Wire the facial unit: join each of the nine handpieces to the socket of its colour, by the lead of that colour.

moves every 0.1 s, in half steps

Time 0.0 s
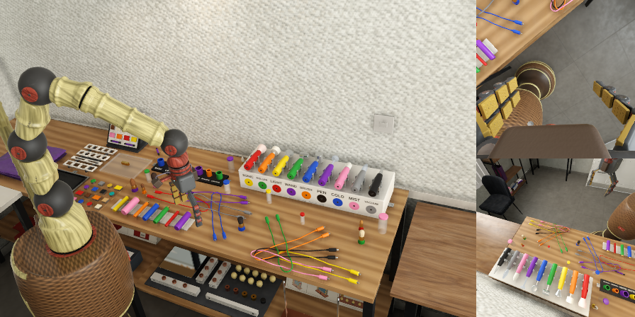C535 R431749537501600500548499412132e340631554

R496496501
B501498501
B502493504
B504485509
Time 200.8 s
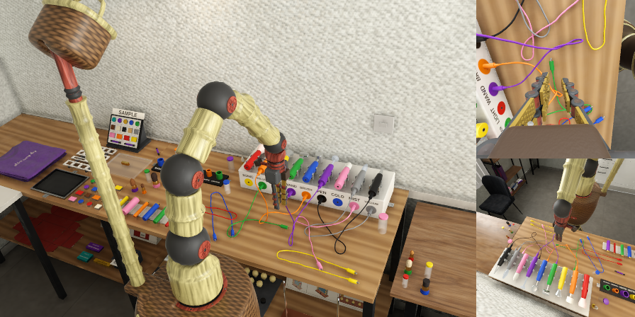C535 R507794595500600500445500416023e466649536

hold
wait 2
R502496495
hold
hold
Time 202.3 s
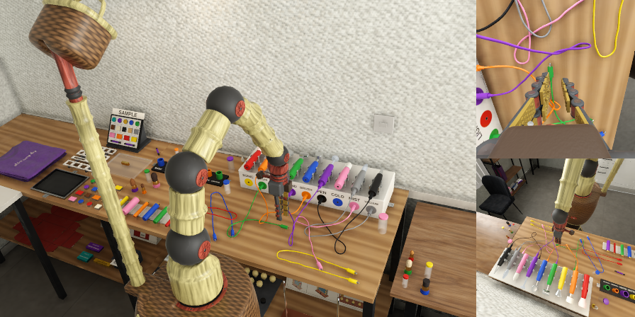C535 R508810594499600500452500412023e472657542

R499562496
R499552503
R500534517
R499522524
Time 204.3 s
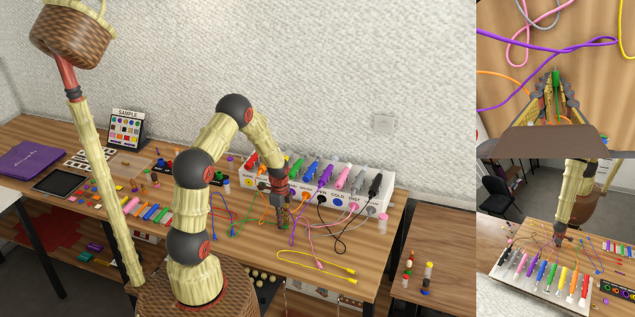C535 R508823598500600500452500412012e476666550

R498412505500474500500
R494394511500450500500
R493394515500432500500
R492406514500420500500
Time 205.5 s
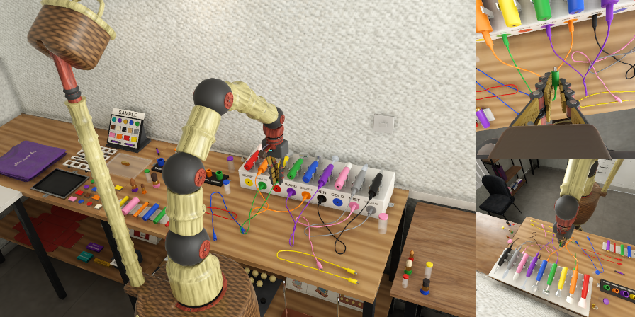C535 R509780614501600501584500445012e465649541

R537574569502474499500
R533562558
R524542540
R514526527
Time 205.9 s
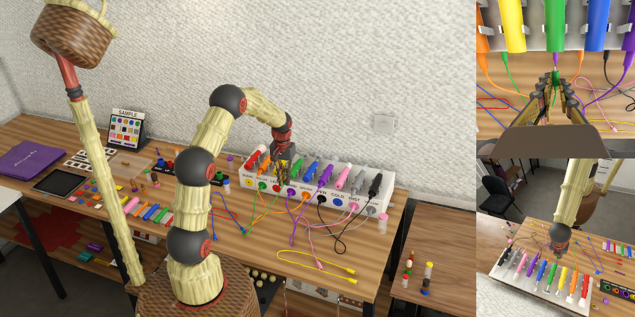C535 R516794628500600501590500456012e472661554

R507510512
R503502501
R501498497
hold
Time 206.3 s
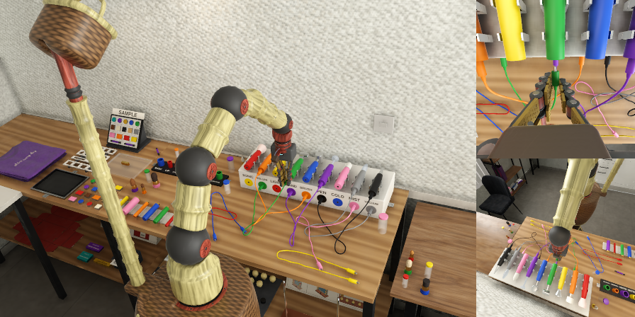C535 R517795629501600502590500455012e473663556

hold
hold
R503496501
R506494504
R507494508
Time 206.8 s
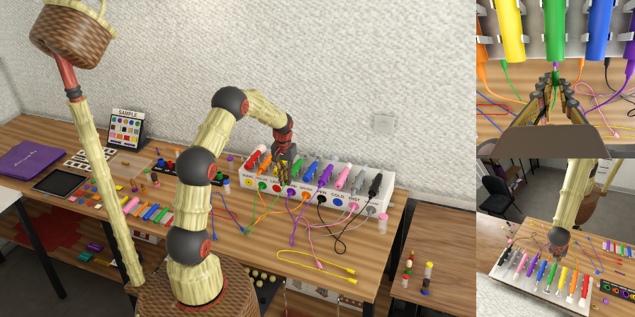C535 R517795630501600502589500455012e473664556

R507496508
R505498507
R505496507
R505494507502500499500
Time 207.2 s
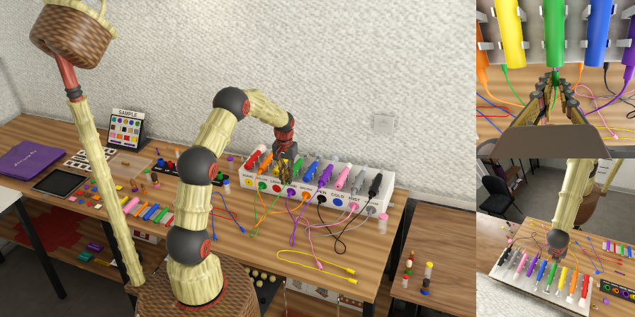C535 R519795632501600501589500455012e474665557

R505494509
R506494510504500499500
R507494512
R509492514
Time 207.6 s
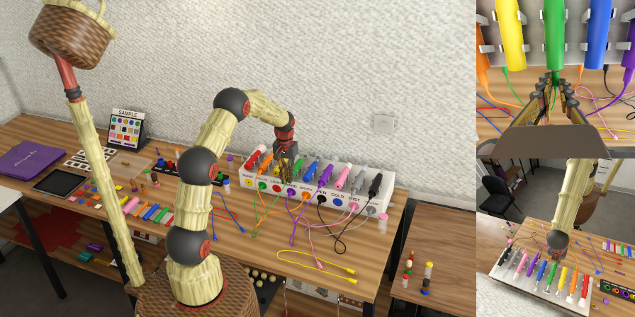C535 R519795633501600502589500455012e475666558

R511490517505498496500
R512490519
R512490521507500497500
R512488519
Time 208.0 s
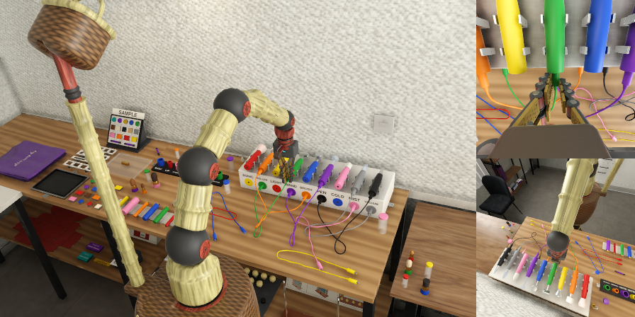C535 R520795634501600502590500456012e475667559

hold
hold
hold
R504492505503500497500
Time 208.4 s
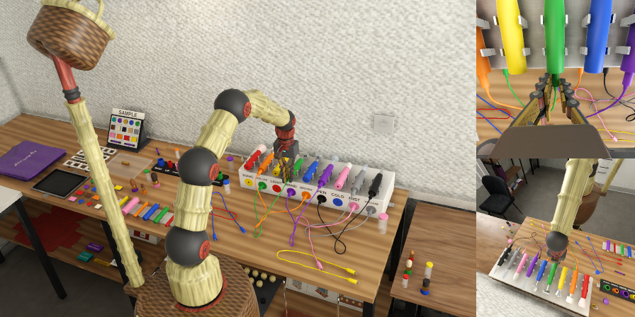C535 R520795634501600502590500456012e475667560

R497494493501500497500
R496496491
R496496491500500500500
hold
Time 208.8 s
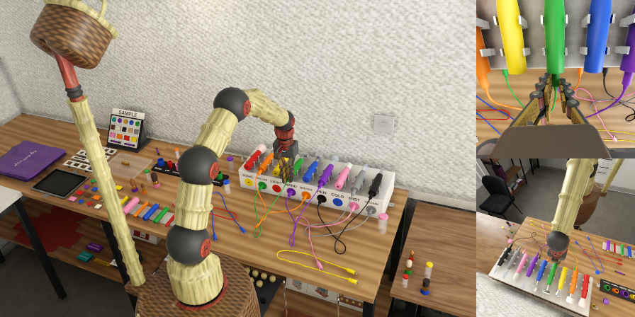C535 R520795634502600502590499456012e474666559

hold
R499494496500500500500
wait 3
R500494494500500500510
hold
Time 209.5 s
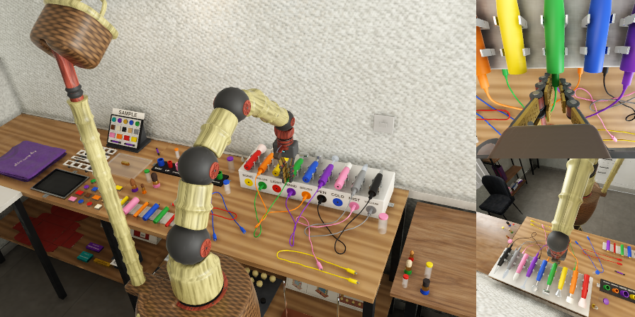C535 R520795634502600502590499455012e474666558

hold
hold
hold
hold
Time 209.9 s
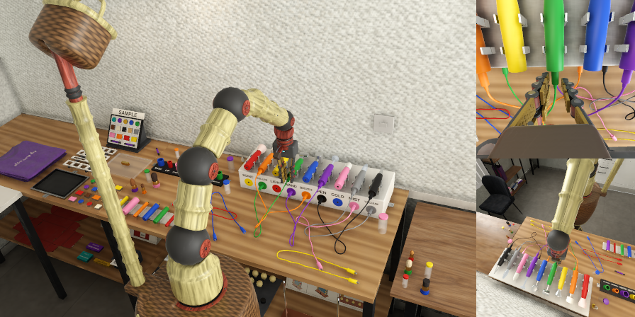C535 R519795634502600502590499455022e474665558

hold
R492484490
R481468479501500502500
R455462461501512502500
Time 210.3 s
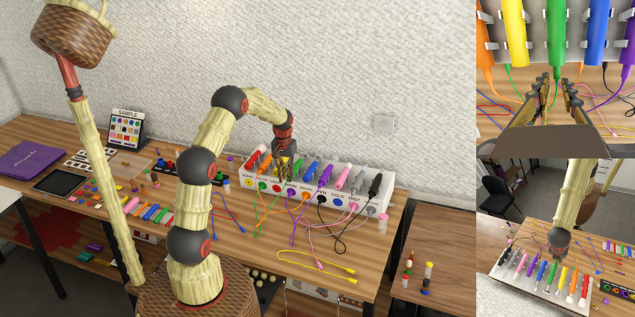C535 R517791632501600502589500455022e473663556

R428470446501528502500
R420482443498548501500
R428490451498566501500
R440496461499576503500
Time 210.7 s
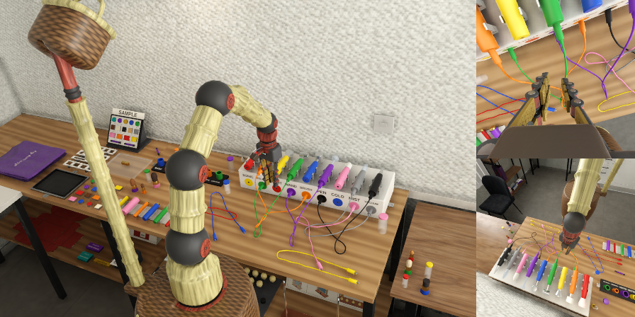C535 R501788621502600502566500424022e464654548

R448496464499580503500
R452494465499580503500
R452494465499578503500
R453494467499578503500
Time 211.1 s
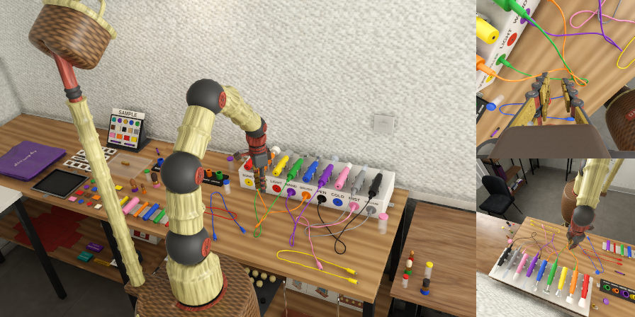C535 R491788614501600501514501401022e458650543

R456494468501580502500
R454496468501580502500
R453498467499580503500
R453498467499580503500
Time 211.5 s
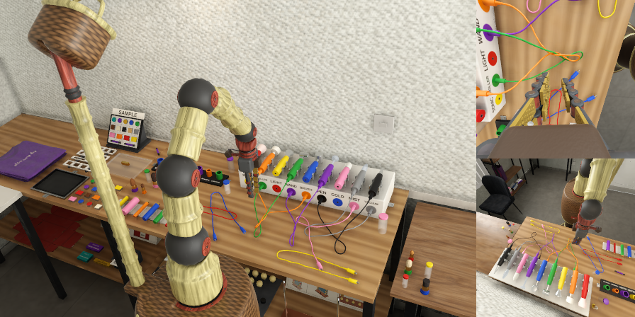C535 R481788608500600501457501410022e454646538

R450500465498578501500
R447508462498576501500
R445516461498574501500
R455522466499562503500
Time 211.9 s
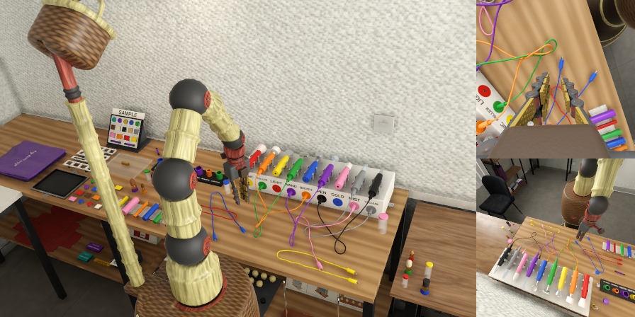C535 R469791601500600500417500444022e449644534

R467524474501544502500
R484518485500524500500
R493508492500510500500
R499498498
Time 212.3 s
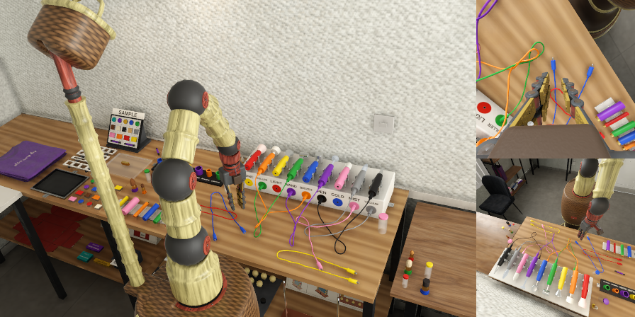C535 R466794599500600500409500459022e447645534

hold
hold
hold
R504514499500498500500
R504534499500496500500
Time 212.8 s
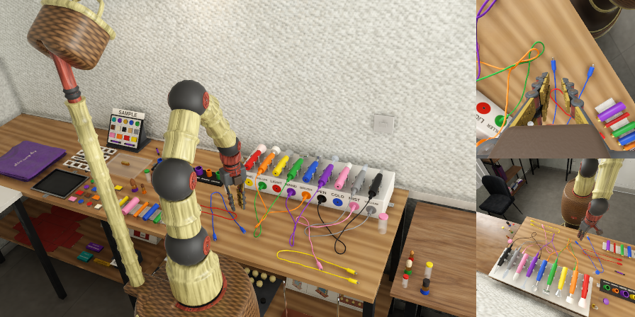C535 R466796599500600500409500458022e448645535

R506562500500494500500
R507576502500494500500
R506582498500496500500
R504574499
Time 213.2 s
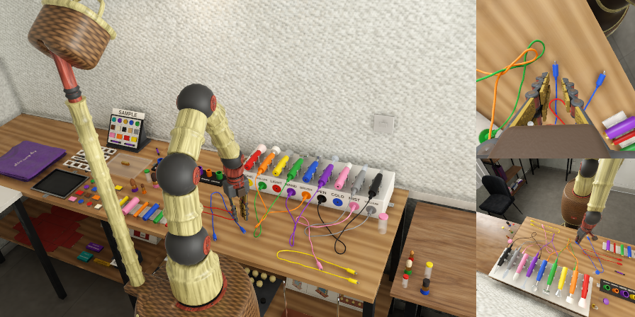C535 R467813599500600499411499455022e451654546

R501564497
R501550497
R500536496
R501524497
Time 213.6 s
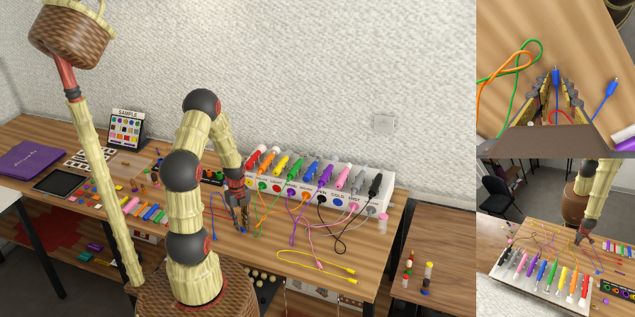C535 R467823600500600499411499455022e453661553

R501512497
hold
hold
R499496496500500500478
hold
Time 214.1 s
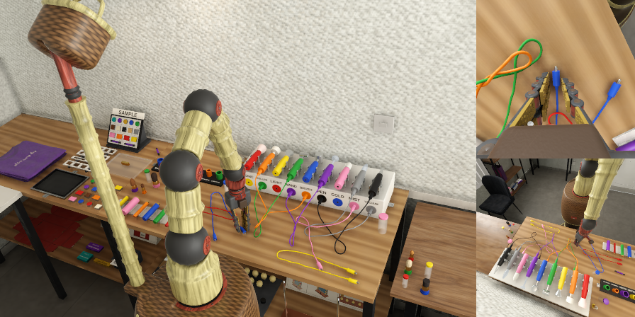C535 R467824600500600500411500455022e453662554

hold
hold
hold
hold
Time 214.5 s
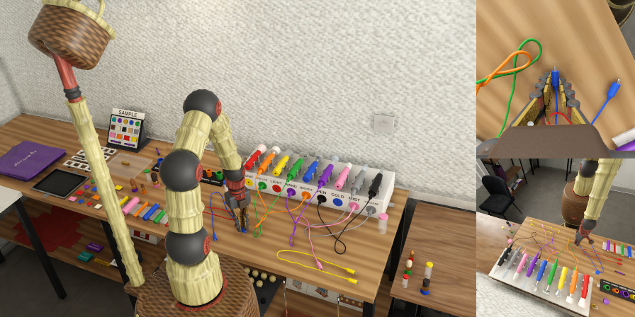C535 R467824599500600499411500455013e453662554

hold
hold
hold
hold
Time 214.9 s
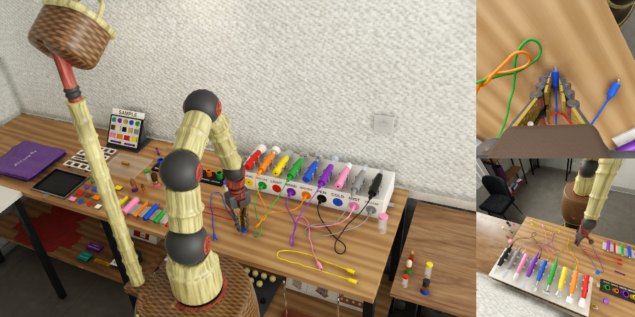C535 R467824599500600499411500455012e453662554

R501476497
R503450497500496500500
R505414490502482499500
R507394480500466500500
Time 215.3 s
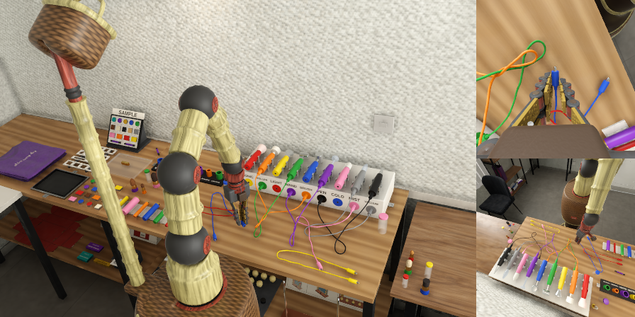C535 R468812598500600501415501447012e452656547

R515394460501446502500
R522412440501430502500
R532438428500422500500
R543456432499420498500
